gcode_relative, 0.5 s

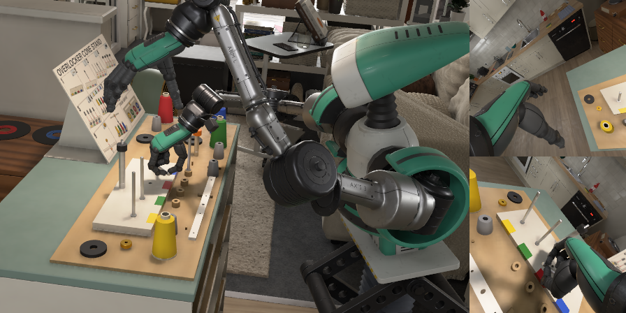R 524 -212 931, 0 0 -100, 98 17 0, 0, tips 17 36 106, 19 54 108, 7 44 64, -10 42 57, -22 41 52. L 584 121 1252, 0 0 -100, -100 0 0, 96, tips 15 12 123, 21 -106 124, 4 -106 125, -13 -107 122, -28 -104 102. Base. Camera 602 1126 1627, -17 -89 -43, -99 15 8

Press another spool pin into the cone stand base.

T1 G91 G1 X4.5 Y-24.9 Z33.0
T1 M100 (index) -0.4 1.2 1.1
T1 M100 (middle) 0.0 0.0 1.0
